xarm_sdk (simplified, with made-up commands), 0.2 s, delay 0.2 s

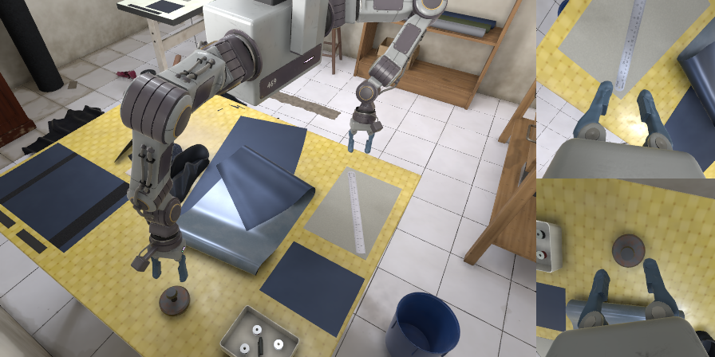R 126 -517 114, 17 -27 -95, -85 -53 0, 48. L 256 136 137, 19 -27 -94, -82 -57 0, 36. Base. Camera 556 -677 846, -44 54 -72, 77 64 0
right.set_servo_cartesian([126.4, -517.1, 113.5, 180.0, -18.3, -57.9])
right.set_gripper_position(569)
left.set_servo_cartesian([255.5, 136.5, 136.7, -179.8, -19.3, -55.3])
left.set_gripper_position(419)
base.move(0.0, 0.0, 0.0)

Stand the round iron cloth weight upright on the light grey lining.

right.set_servo_cartesian([128.8, -525.2, 88.5, 179.8, -18.3, -58.4])
right.set_gripper_position(522)
base.move(-0.2, -0.1, 0.0)
